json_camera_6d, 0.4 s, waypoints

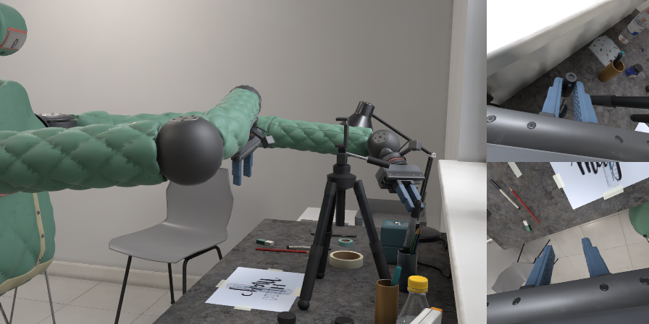R -3 37 1582, -2 87 49, -51 41 -76, 42. L 423 109 1496, 22 74 -64, -94 -3 -35, 18. Camera 554, 1 -99 -15
{"right": {"position": [-0.003, 0.037, 1.582], "rotation": [0.861, 0.261, -0.437, -0.509, 0.412, -0.756], "gripper": 0.042}, "left": {"position": [0.423, 0.109, 1.496], "rotation": [0.280, -0.674, -0.684, -0.935, -0.030, -0.353], "gripper": 0.018}}

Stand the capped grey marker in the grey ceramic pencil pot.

{"right": {"position": [-0.003, 0.037, 1.583], "rotation": [0.861, 0.261, -0.436, -0.508, 0.412, -0.756], "gripper": 0.042}, "left": {"position": [0.420, 0.159, 1.507], "rotation": [0.270, -0.691, -0.671, -0.936, -0.027, -0.350], "gripper": 0.001}}
